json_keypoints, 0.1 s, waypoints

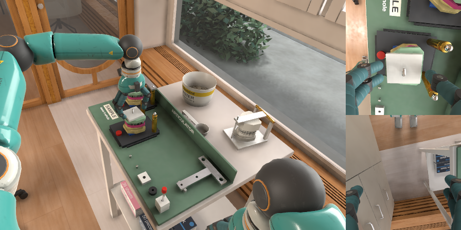R 436 -55 1081, 0 0 -100, 0 100 0, 126, tips 0 -75 146, 12 74 147, -12 74 147. L 426 527 981, 0 0 -100, 98 19 0, 66, tips 0 44 145, 12 -40 147, -12 -40 147. Camera 238 -143 1553, 35 68 -65, 91 -40 7
{"right": {"points": [435.6, -54.8, 1200.7, 435.8, -127.8, 1080.7, 435.8, 18.3, 1080.7], "thumb": [0.0, -74.9, 145.6], "index": [11.5, 73.6, 146.7], "middle": [-11.5, 73.6, 146.7]}, "left": {"points": [426.3, 527.4, 1100.8, 468.6, 535.2, 980.7, 383.8, 518.6, 980.9], "thumb": [0.0, 43.7, 145.5], "index": [11.5, -39.8, 146.6], "middle": [-11.5, -39.7, 146.8]}}

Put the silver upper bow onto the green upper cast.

{"right": {"points": [435.6, -54.9, 1200.7, 435.5, -127.9, 1080.6, 436.1, 18.2, 1080.7]}, "left": {"points": [438.7, 504.1, 1120.8, 476.7, 504.6, 1000.8, 400.5, 502.6, 1000.9], "thumb": [0.0, 42.5, 145.5], "index": [11.5, -30.0, 146.6], "middle": [-11.5, -29.9, 146.8]}}
